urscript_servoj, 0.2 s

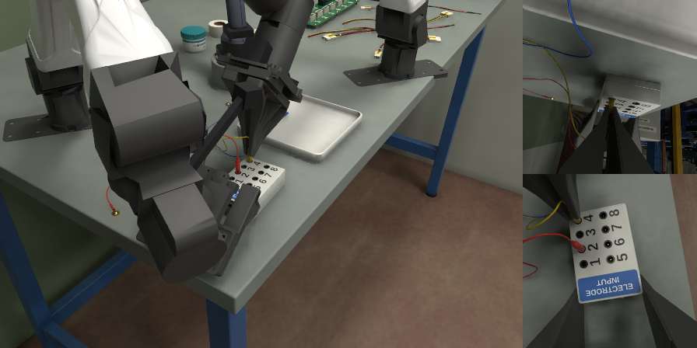R joints 13 38 90 69 61 56, 355 -116 870, -36 42 -84, 75 67 1, 60. L joints 61 11 119 7 98 9, 288 -69 895, 46 -52 -72, 75 66 -1, 5. Camera 792 -233 1245, -76 27 -60, 33 95 1
servoj([0.2231, 0.6621, 1.5751, 1.2037, 1.0650, 0.9851]) # right
rq_move(53) # right
servoj([1.0570, 0.1988, 2.0724, 0.1139, 1.7110, 0.1580]) # left
rq_move(240) # left

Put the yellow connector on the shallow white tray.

rq_move(87) # right
rq_move(255) # left
